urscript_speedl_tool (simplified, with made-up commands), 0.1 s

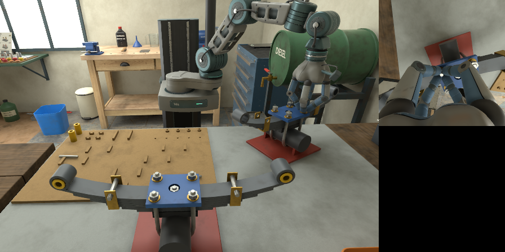R 389 320 737, 1 100 0, -83 0 56, 9, tips 0 -14 154, 14 0 154, 0 14 154, -15 0 155. Base. Camera 487, -1 46 89, 100 2 0

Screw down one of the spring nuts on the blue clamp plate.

speedl(in_tool([-0.006, 0.000, -0.005, 0.00, 0.00, 0.00]), a=5)
rq_move(235)
set_thumb([0.000, 0.000, 0.000])
set_index([0.000, 0.000, 0.000])
set_middle([0.000, 0.000, 0.000])
set_ring([0.000, 0.000, 0.000])
set_base([0.000, 0.000, 0.00])
